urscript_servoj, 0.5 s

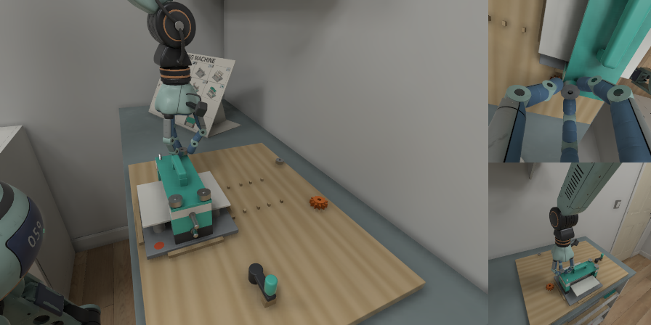R joints -5 20 121 -1 35 -161, 404 36 973, -1 -1 -100, -97 22 1, 21, tips 0 -18 148, 17 9 148, -16 9 147. Torso joints 313. Base. Camera 308 -504 1237, 37 79 -49, 91 -41 3
servoj([-0.0929, 0.3422, 2.1058, -0.0253, 0.6173, -2.8025])
rq_move(217)
set_thumb([0.000, -0.018, 0.148])
set_index([0.017, 0.009, 0.148])
set_middle([-0.016, 0.009, 0.147])
set_torso([0.313])
set_base([0.000, 0.000, 0.0000])

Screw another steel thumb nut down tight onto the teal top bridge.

servoj([-0.0913, 0.3441, 2.1044, -0.0201, 0.6215, -1.7817])
rq_move(249)
set_thumb([0.000, 0.001, 0.139])
set_index([-0.002, -0.001, 0.136])
set_middle([0.002, -0.002, 0.136])
